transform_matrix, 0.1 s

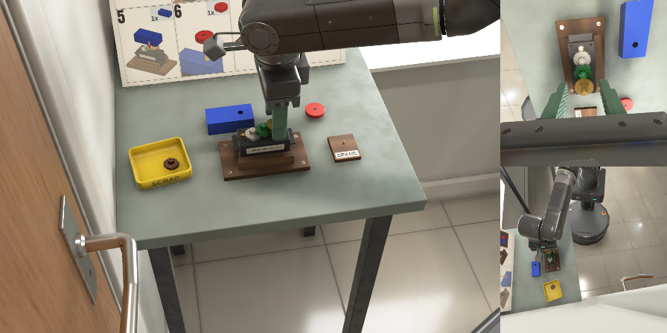R 687 -148 86, 0 0 -100, 28 -96 0, 44. Camera 633 517 739, 9 -65 -75, -99 -12 -2
matrix: 0.961 0.276 0.001 0.687 0.276 -0.961 0.002 -0.148 0.002 -0.002 -1.000 0.086; gripper: 0.044

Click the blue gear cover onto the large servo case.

matrix: 0.961 0.276 0.001 0.694 0.276 -0.961 0.002 -0.153 0.002 -0.001 -1.000 0.111; gripper: 0.054
